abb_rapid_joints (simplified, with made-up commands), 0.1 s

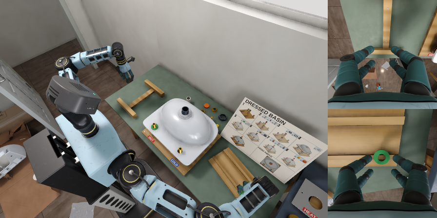R joints 85 77 -106 66 -82 70 -89, 435 -585 62, 0 0 -100, -22 -98 0, 43, tips 19 -30 131, 19 30 131, -19 29 131, -19 -30 131. L joints 131 79 -122 111 -80 95 -58, 414 370 250, 0 0 -100, 2 -100 0, 35, tips 19 25 131, 19 -25 131, -19 -25 131, -19 25 131. Torso joints 672. Base. Camera 91 -445 1013, 35 47 -81, 74 -67 -7
T_ROB_R: MoveAbsJ [84.6,76.5,-106.3,65.6,-82.1,69.9,-89.4], v10, fine, tool0;
T_ROB_R: g_MoveTo 43.1;
T_ROB_R: Set_thumb [18.6,-29.6,131.5];
T_ROB_R: Set_index [18.6,29.7,131.4];
T_ROB_R: Set_middle [-18.6,29.2,130.9];
T_ROB_R: Set_ring [-18.6,-30.0,131.4];
T_ROB_L: MoveAbsJ [131.3,79.0,-122.4,111.3,-80.2,94.9,-58.4], v10, fine, tool0;
T_ROB_L: g_MoveTo 34.5;
T_ROB_L: Set_thumb [18.6,25.4,131.2];
T_ROB_L: Set_index [18.6,-25.3,131.4];
T_ROB_L: Set_middle [-18.6,-25.0,130.7];
T_ROB_L: Set_ring [-18.6,24.6,131.1];
Set_torso [672.1];
Set_base [0.0,0.0,0.0];

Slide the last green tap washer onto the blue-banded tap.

T_ROB_R: MoveAbsJ [83.5,75.5,-106.5,64.4,-81.4,68.7,-89.7], v50, fine, tool0;
T_ROB_R: Set_index [18.6,29.2,131.6];
T_ROB_R: Set_middle [-18.6,29.5,131.6];
T_ROB_R: Set_ring [-18.6,-29.8,131.6];
T_ROB_L: Set_ring [-18.6,25.0,131.4];
